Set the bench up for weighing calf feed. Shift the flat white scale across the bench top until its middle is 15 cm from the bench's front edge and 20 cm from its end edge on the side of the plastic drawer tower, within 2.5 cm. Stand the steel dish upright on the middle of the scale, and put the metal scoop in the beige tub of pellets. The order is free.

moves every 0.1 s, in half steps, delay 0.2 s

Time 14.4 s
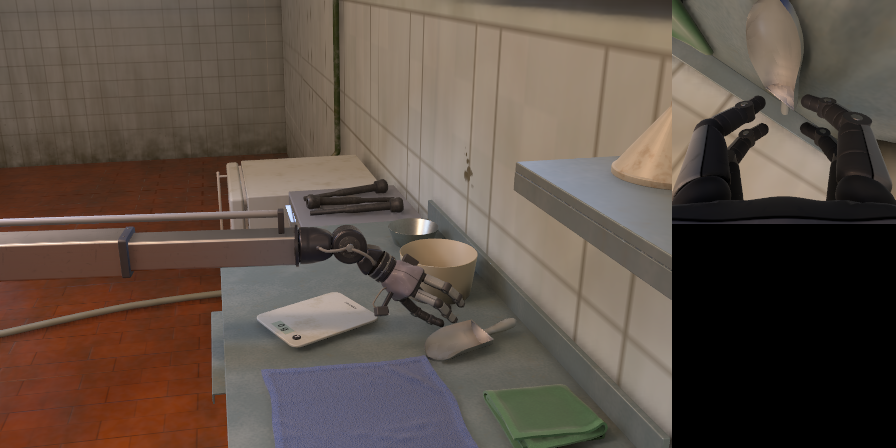C519 R555657569580559493467553578037t519473646i518526647m482527646r482473646e481621572

R511528500504498520500t500501500i500497499m500498500r500502500
R508526500502500518500t500508498i500488496m500489497r500511497
R506514500t500501500i500499500m500500501r500500501
Rt500506498i500492498m500492498r500508498
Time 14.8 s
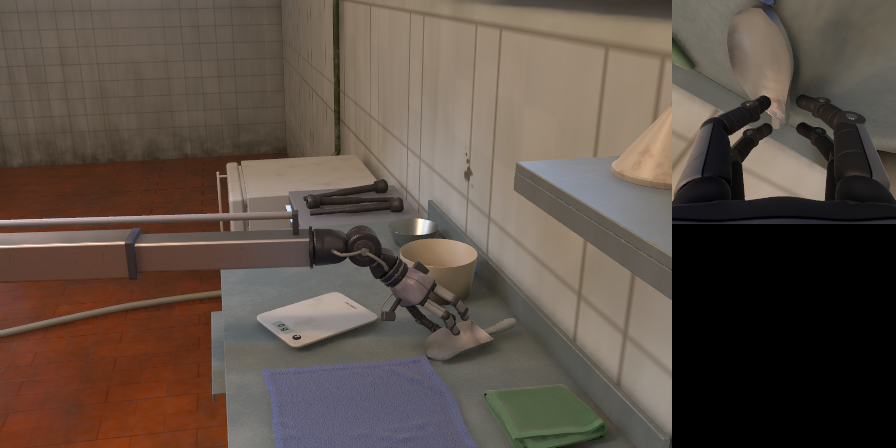C519 R558664569572569496460546579026t519479646i518521647m482522646r482478646e488622571

Rt500497501i500505502m500503502r500497502
Rm500502501r500498501
Rt500499501i500501501m500501501r500499501
Rt500503500i500496500m500496500r500504500
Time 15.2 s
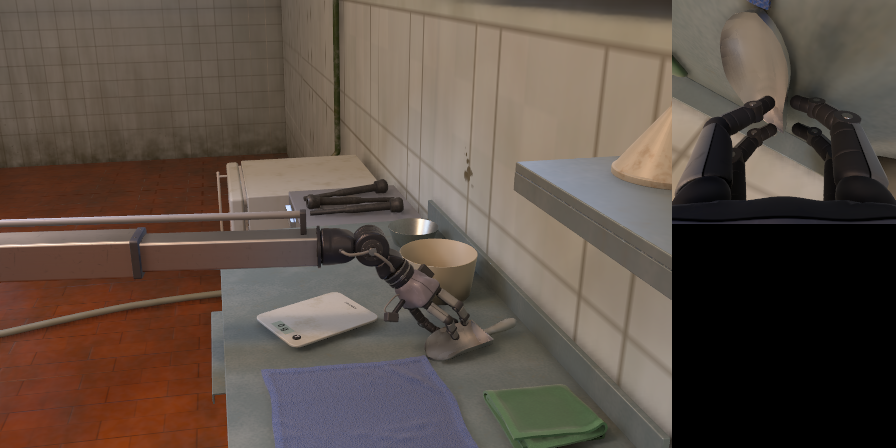C519 R558666569568573496458544579016t519483645i518515645m482517645r482483645e491621570

Rt500504500i500496500
Rt500504500i500496500m500496500r500504500
Rt500504500i500496500m500496500r500504500
Rt500504500i500496500m500496500r500504500
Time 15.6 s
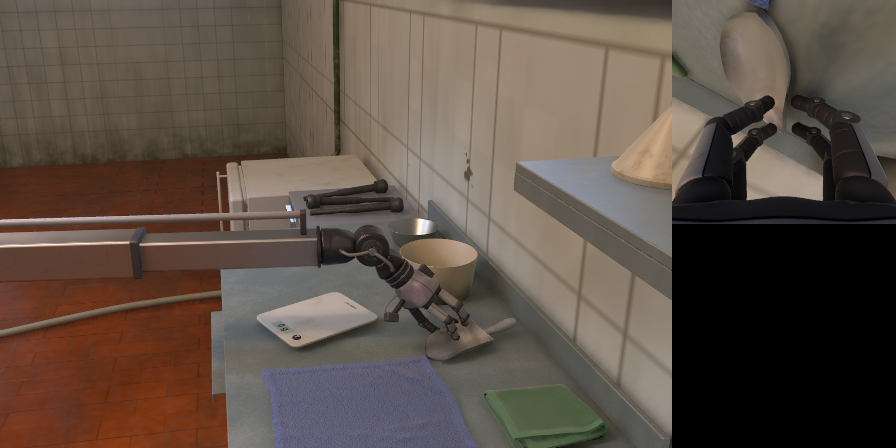C519 R558666569569573496458544579016t519483646i518515646m482516646r482484646e491621570

Rt500504500i500496500m500496500r500504500
Rt500504500i500496500m500496500r500504500
Rt500504500i500496500m500496500r500504500
Rt500504500i500495500m500495500r500505500
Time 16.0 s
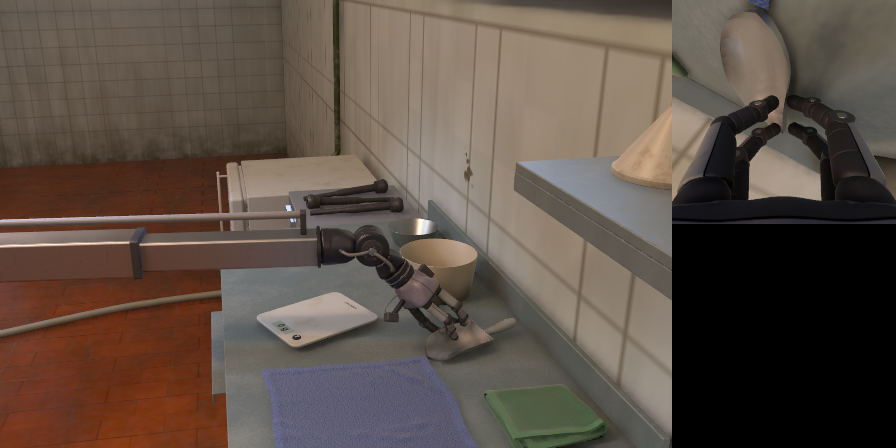C519 R558666569569573496458544579007t519488646i518511646m482512646r482488646e491621570

Rt500504500i500501500m500495500r500499500
Rt500502500m500496500r500499500
Rt500506497i500488494m500491495r500511495
Rt500513493i500477489m500481489r500522489
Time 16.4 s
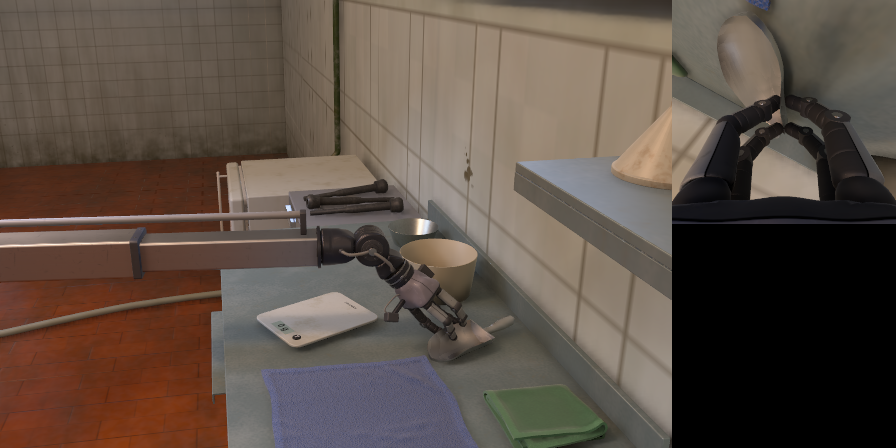C519 R558666569569573496458544579001t519492646i518509647m482507647r482491647e491621570

Rt500518489i500471483m500474483r500529483
Ri500473484r500527484
Ri500474485m500476485
hold
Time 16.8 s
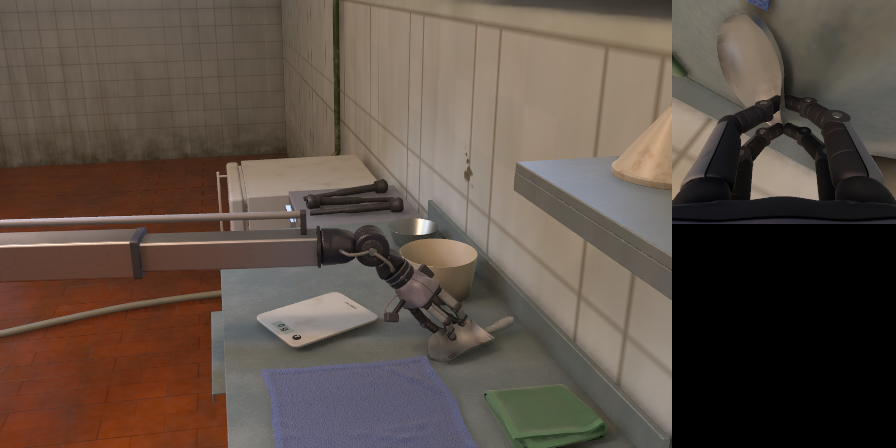C519 R558666569569573496458544579000t519494646i518507646m482505645r482493646e491621570

hold
R500496500
R500486500e500486497
R500470500e500470497
R499454499e496460499
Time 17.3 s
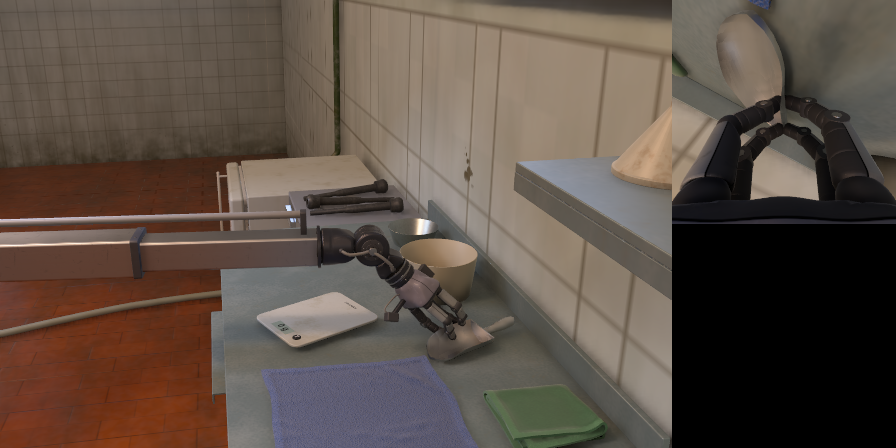C519 R558666569569573496458544579000t519494645i518507646m482505645r482493646e491621570

R499442499e493454499
R500442500e493456499
R500446500e497456500
R500448500e497456500
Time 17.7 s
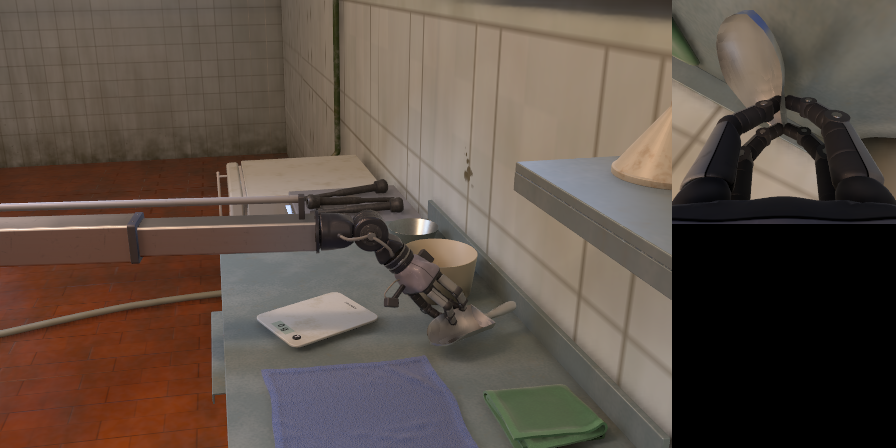C519 R558656569570572496459544579000t519494645i518507646m482505645r482493646e490613570

R500448500e499456499
R500448500e500456500
R500456500e503456500
R500470500e506464500
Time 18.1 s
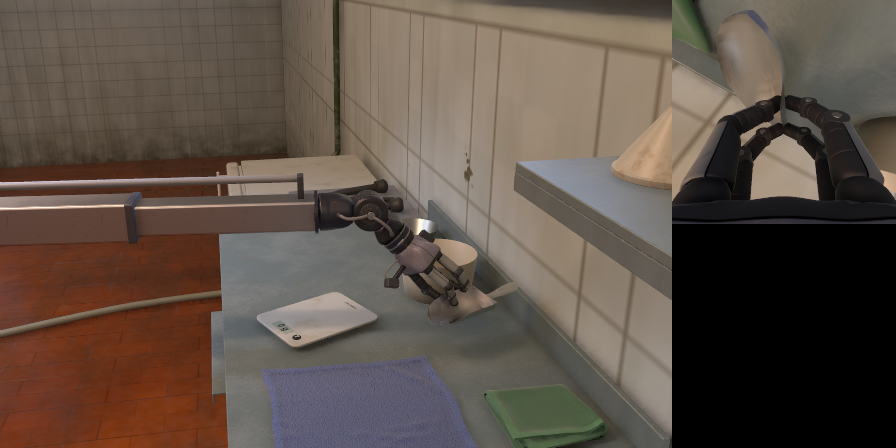C519 R558646569570571496459545579000t519494645i518507646m482505645r482493646e490603570

Re504484498
R500498500
hold
hold
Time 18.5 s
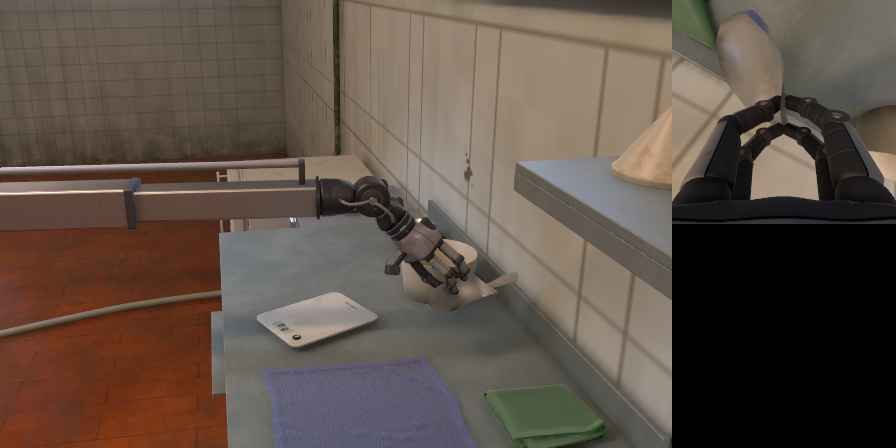C519 R558641569569573496458544579000t519494645i518507646m482505645r482493646e491596570

R498492526507504495500
R498486552514508491500
R497480571518510487500
R499476581521510484500
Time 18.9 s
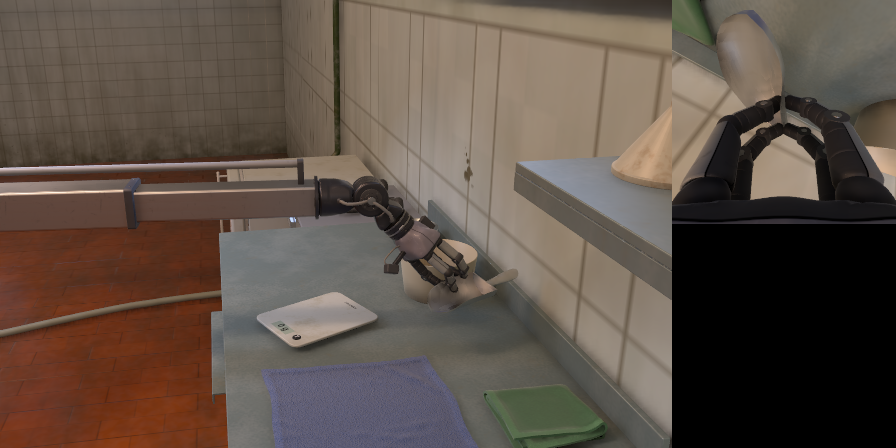C519 R558640573570571498461542582000t519494645i518507646m482505645r482493646e490596572

R499474586522512485500
R499474584522512485500
R499472586523510483500
R499472581523510483500
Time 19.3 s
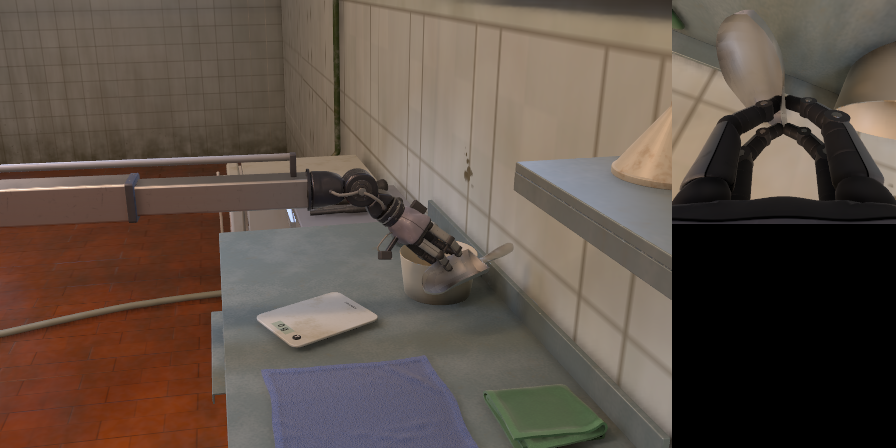C519 R558635590577563502472532590000t519494645i518507646m482505645r482493646e486596584

R498472585523510483500
R499472584525510485500
R499476586529510489500
R501482585532512492500
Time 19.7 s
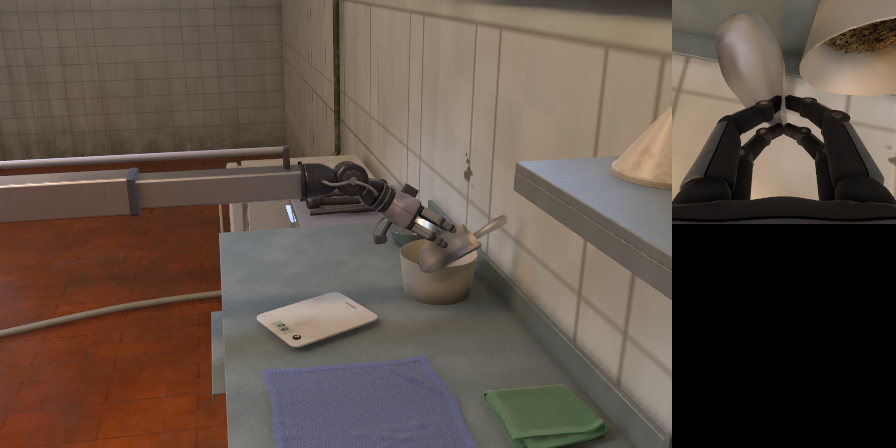C519 R558629609584553505482519597000t519494645i518507646m482505645r482493646e482596599

R500492579535516497500
R500502565534516504500
R499506551530512506500
R500506535521510506500
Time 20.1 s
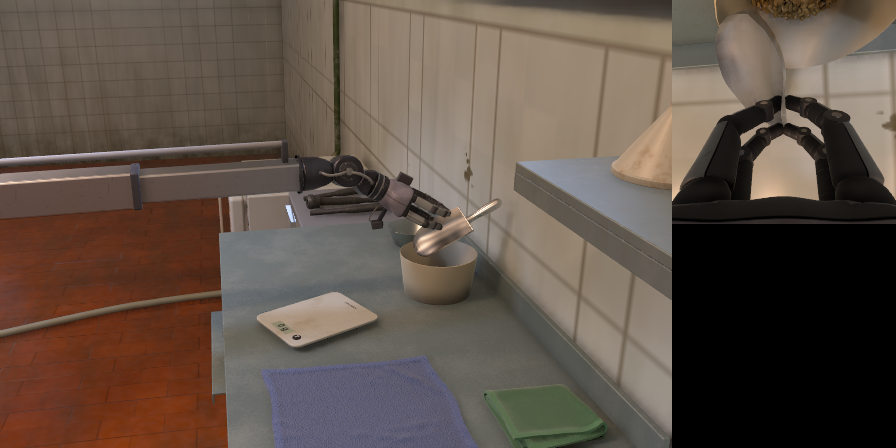C519 R559626626587548509493495600000t519494645i518507646m482505645r482493646e480596613

R501502517512506505500
R500500506
hold
hold
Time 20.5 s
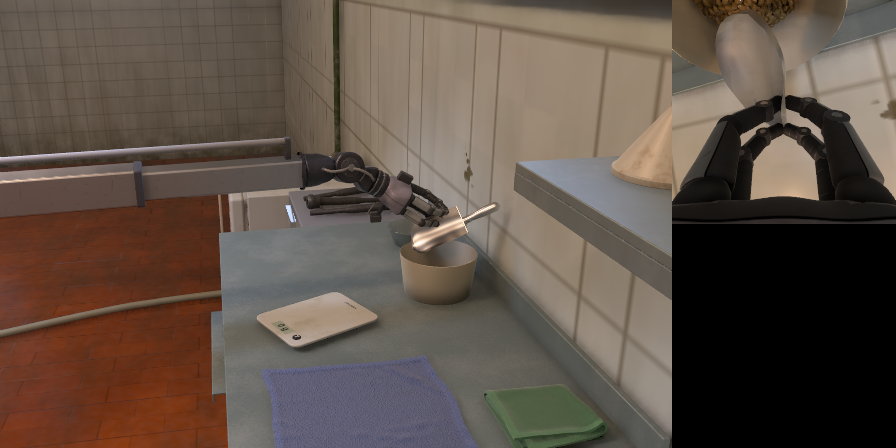C519 R559627633586550510500481598000t519494645i518507646m482505645r482493646e481596620

Ri500473484m500477486
R500508500e499512499
R500524500e499526499
R500540500e500538500
R500552500e503544500
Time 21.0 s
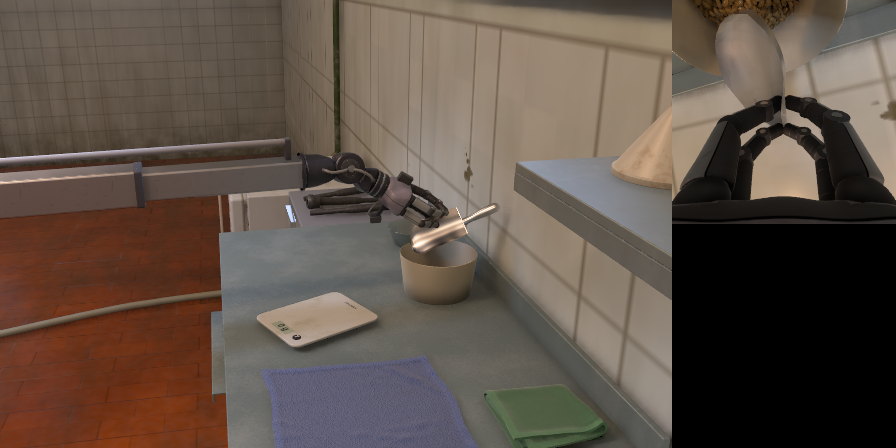C519 R559628633586550510500481598000t519494645i518507646m482505645r482493646e482597620

R499556499e503546500
R499554499e503544500
R500552500e500544500
R500550500e500544500
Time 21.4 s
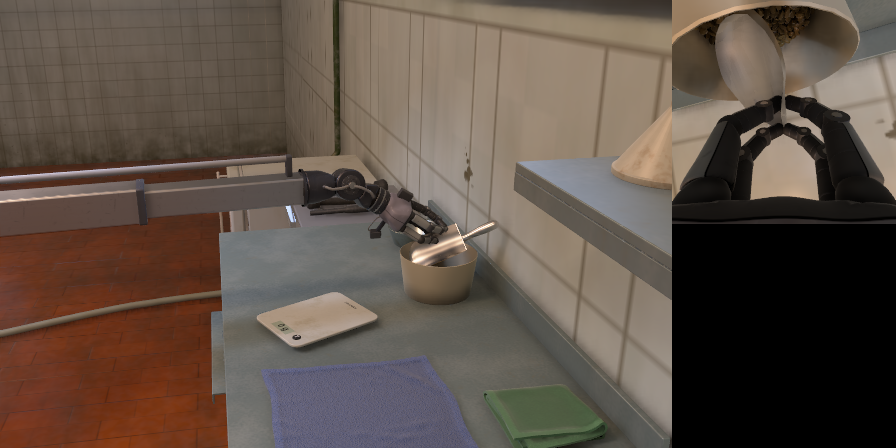C519 R558639632585552510500481598000t519494645i518507646m482505645r482493646e482606620

R499542501e497544500
R499526501e494536500
Re497516500
hold
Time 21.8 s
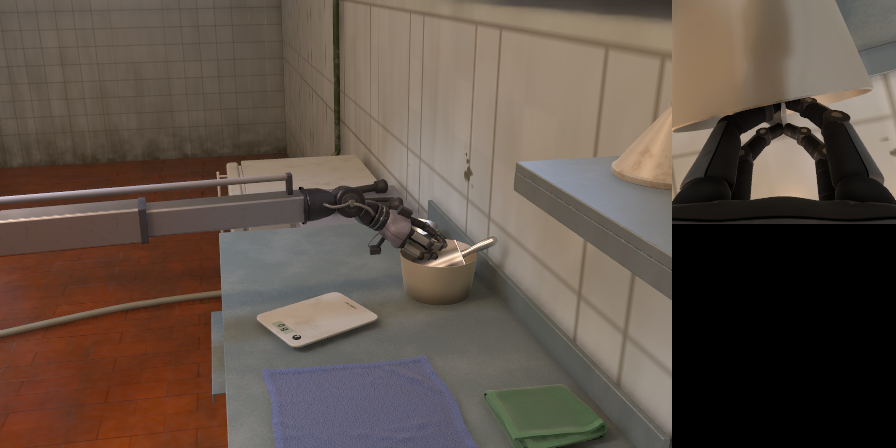C519 R558648633586551510500481598000t519494645i518507646m482505645r482493646e482616620

hold
hold
hold
R500500500t500512494i500480490m500483492r500519490
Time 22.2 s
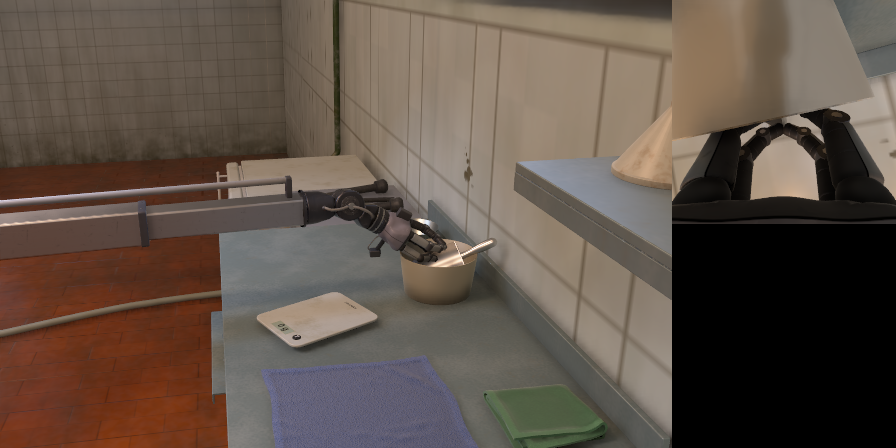C519 R558649633586550510500481598000t519494645i518507646m482505645r482493646e481618620

Rt500504499i500494498m500495498r500506498
Rt500499500i500501500m500501500r500499500
Rt500499500i500501500r500499500
Rt500498499i500501499m500501499r500499499
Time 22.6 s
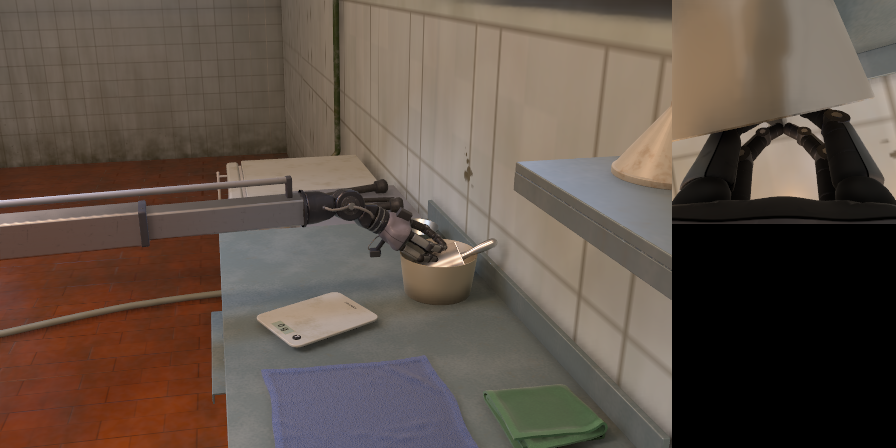C519 R559649633586551510500481598000t519493646i518508646m482506646r482492646e482618620

Rt500498499i500502499m500502499r500498499
Rt500493500i500506500m500508500r500494500
Rt500489501i500511500m500513501r500489500
Ri500510501r500490501
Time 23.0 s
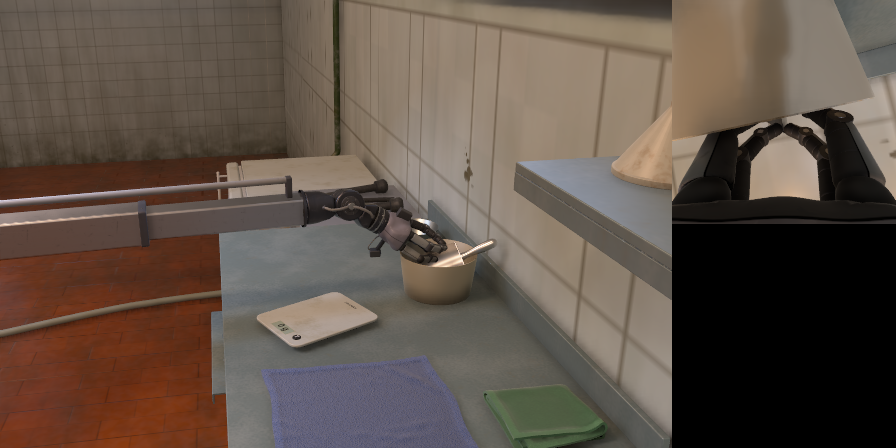C519 R558649633586550510500481598003t519491645i518510646m482508645r482490646e481618620

Rt500494501m500508501
hold
hold
hold
